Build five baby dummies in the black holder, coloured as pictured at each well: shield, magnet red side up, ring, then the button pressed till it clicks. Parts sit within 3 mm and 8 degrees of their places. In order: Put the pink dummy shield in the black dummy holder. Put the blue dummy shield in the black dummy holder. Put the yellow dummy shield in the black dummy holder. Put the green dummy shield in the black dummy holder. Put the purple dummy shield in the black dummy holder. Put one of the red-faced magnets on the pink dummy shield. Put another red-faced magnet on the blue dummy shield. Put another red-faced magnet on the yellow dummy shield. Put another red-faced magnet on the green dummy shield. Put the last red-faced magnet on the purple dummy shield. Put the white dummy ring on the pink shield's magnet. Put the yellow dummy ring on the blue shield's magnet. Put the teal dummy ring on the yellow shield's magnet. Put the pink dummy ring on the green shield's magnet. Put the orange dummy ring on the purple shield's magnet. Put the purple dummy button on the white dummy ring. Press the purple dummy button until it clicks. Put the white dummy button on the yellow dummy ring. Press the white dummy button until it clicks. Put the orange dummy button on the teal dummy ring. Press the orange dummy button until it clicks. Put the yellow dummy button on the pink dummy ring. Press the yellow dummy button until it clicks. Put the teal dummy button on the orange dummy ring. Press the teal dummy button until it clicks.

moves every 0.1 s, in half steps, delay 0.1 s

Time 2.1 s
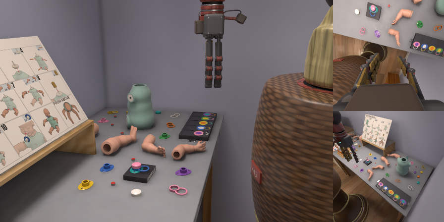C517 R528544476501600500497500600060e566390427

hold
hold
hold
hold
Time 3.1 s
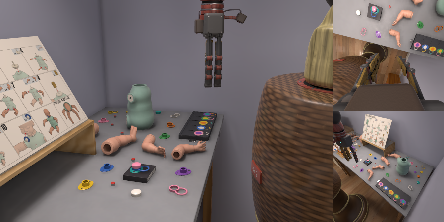C517 R528543475500600500497500600060e566390427

B500499500
B499494500
B498487500
B497480500
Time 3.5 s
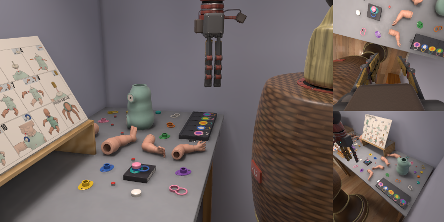C517 R528543476500600500497500600060e566390428

B496474500
B495468500
B495462500
B494457500
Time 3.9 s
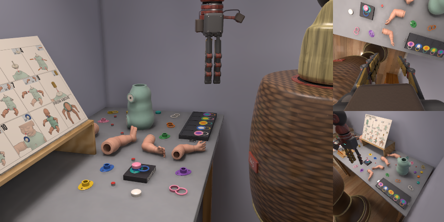C517 R529543487500600500497500600060e567390438

B493453500
B492449500
B492447499
B492446499
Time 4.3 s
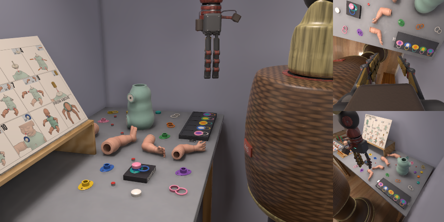C517 R532543510500600500497500600060e570390458

B492446500
B493447500
B493448500
B493451500
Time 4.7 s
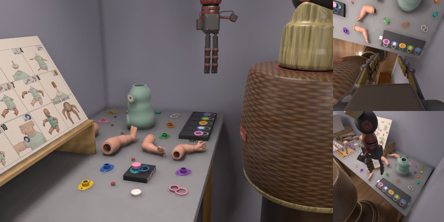C517 R535543534500600500497500600060e572390482

B493454500
B494459500
B494464500
B495470500
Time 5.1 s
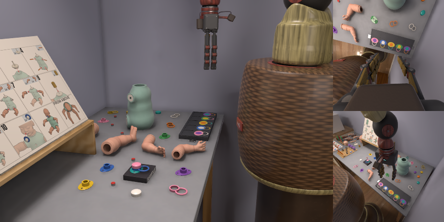C517 R537543553500600500497500600060e575390502

B497476500
B498482500
B498489500
hold
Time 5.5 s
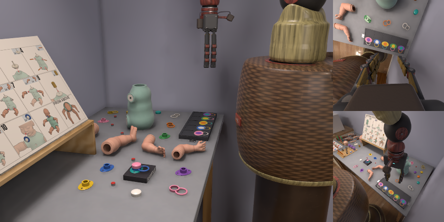C517 R538543562500600500497500600060e576390512

hold
hold
hold
hold
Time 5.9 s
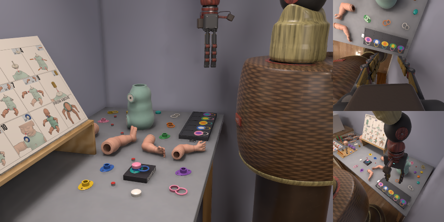C517 R538543562500600500497500600060e576390513

hold
R503496499
hold
Re504506491
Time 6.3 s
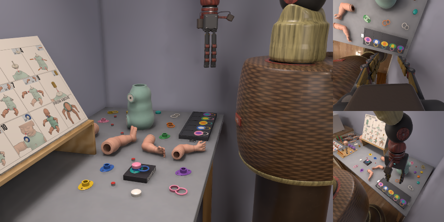C517 R538543563500600500497500600060e576390514

R502496496e508512488
Re511516486
Re512516484
Re512520484
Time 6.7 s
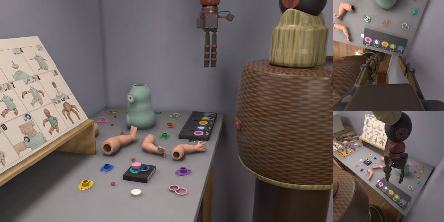C517 R538543562500600500497500600060e578392511

Re513520482
Re516522481
Re516522481
Re512522484
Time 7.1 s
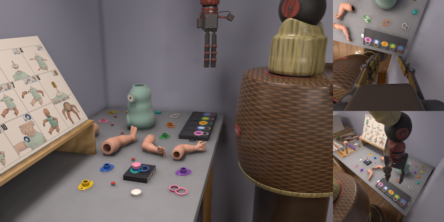C517 R538543562500600500497500600060e581396507

Re511520486
Re511520487
Re511520487
Re511518487
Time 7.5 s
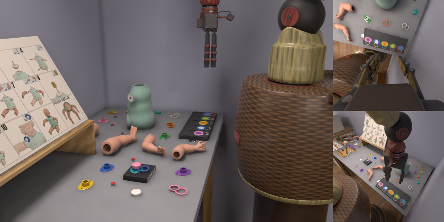C517 R538543562500600500497500600060e584401504

Re510518489
Re509518491
Re509516491
Re507516490
